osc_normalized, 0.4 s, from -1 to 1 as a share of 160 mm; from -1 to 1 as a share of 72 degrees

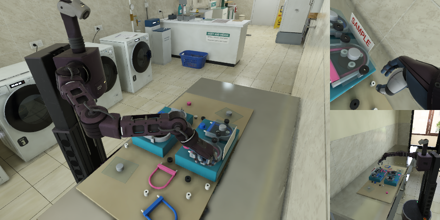R 645 -347 135, -1 1 -100, 100 -7 -1, 30, tips 13 18 105, 20 60 106, 5 61 105, -9 34 56, -18 32 50. Base. Camera 605 -854 691, -15 82 -55, 99 15 -5

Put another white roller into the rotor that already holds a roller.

[0.087, -0.099, -0.352, 0.002, 0.000, -0.070, 0.27, 0.000, 0.000, 0.000, 0.000, 0.000, 0.000, 0.000, 0.000, 0.000, 0.000, 0.000, 0.000, 0.000, 0.000, 0.000, 0.000, 0.000, 0.000]
